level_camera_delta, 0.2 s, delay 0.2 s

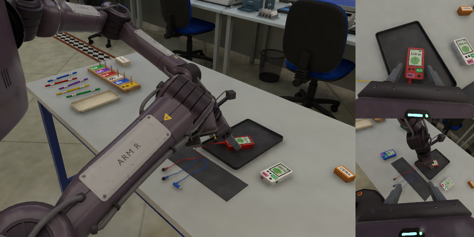R 42 443 630, 15 73 67, 97 -24 3, 70. L 185 607 842, 60 79 12, 20 0 -98, 64. Camera 636, 0 53 85, 100 0 0

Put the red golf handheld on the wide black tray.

R499499500 L457411490500500500500
